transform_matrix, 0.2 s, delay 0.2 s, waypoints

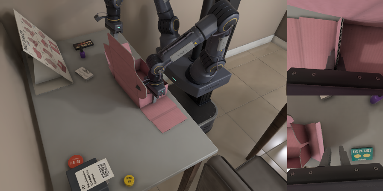R 462 -154 130, 13 9 -99, 7 -99 -8, 20. L 439 227 15, 0 0 -100, 8 -100 0, 3. Base. Camera 832 794 800, -34 -58 -74, -86 50 1
right matrix: 0.989 0.065 0.134 0.462 0.053 -0.994 0.092 -0.154 0.139 -0.084 -0.987 0.130; gripper: 0.020
left matrix: 0.997 0.079 0.002 0.439 0.079 -0.997 0.000 0.227 0.002 0.000 -1.000 0.015; gripper: 0.003
base: 0.000 0.000 0.000

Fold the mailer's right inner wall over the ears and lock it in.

right matrix: 0.989 0.065 0.129 0.460 0.044 -0.986 0.160 -0.110 0.138 -0.153 -0.979 0.120; gripper: 0.048
left matrix: 0.997 0.080 0.006 0.439 0.080 -0.997 0.000 0.227 0.006 0.001 -1.000 0.011; gripper: 0.000
base: 0.000 0.000 0.001
